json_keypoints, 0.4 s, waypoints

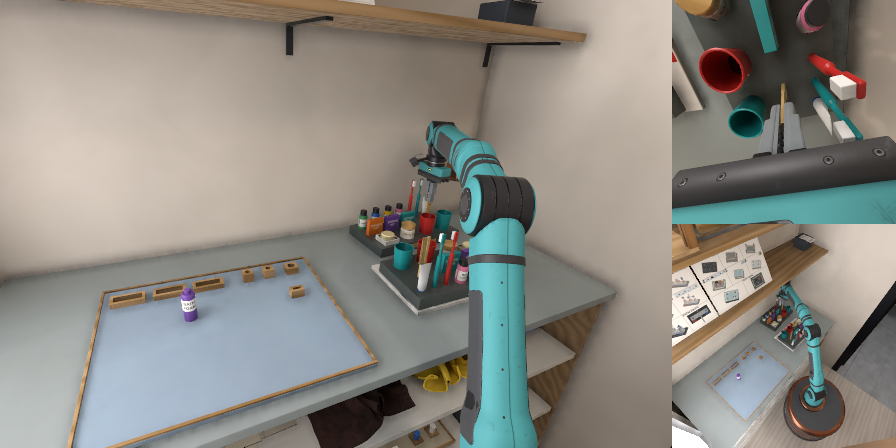R 834 -423 127, 0 1 -100, 100 7 0, 3. Camera -88 405 557, 81 -41 -42, -43 -90 5
{"arm": {"points": [834.0, -424.6, 247.1, 822.6, -424.2, 127.1, 845.6, -422.7, 127.1]}}

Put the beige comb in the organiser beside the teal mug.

{"arm": {"points": [833.6, -424.1, 246.1, 814.7, -424.0, 126.1, 852.6, -421.5, 126.1]}}
